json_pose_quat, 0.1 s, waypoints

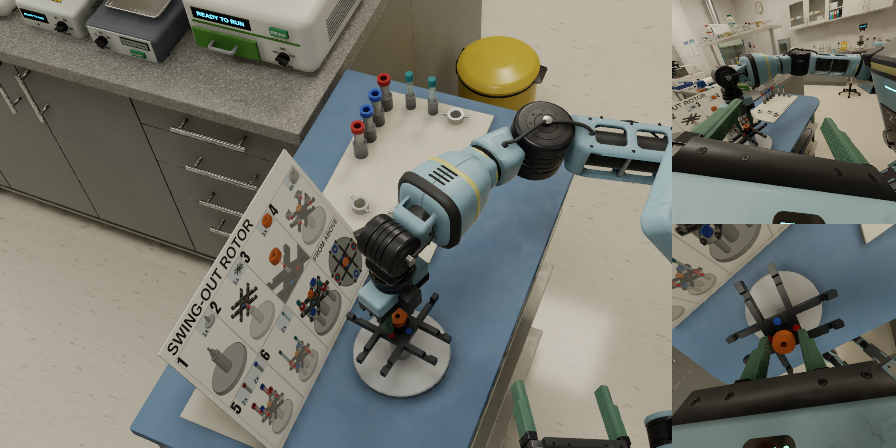R 626 -127 1038, 0 0 -100, -74 -67 0, 39. L 425 116 1226, 6 -100 -7, -93 -3 -37, 110. Base. Camera 616 591 2296, 7 -59 -81, -99 4 -11
{"right": {"position": [0.626, -0.127, 1.038], "rotation": [0.001, 0.914, -0.405, -0.002], "gripper": 0.039}, "left": {"position": [0.425, 0.116, 1.226], "rotation": [0.364, 0.427, -0.594, 0.577], "gripper": 0.110}, "base": [0.000, 0.000, 0.000]}

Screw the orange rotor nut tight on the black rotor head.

{"right": {"position": [0.626, -0.127, 1.039], "rotation": [0.001, 0.984, -0.181, -0.002]}, "base": [0.000, 0.000, -0.001]}
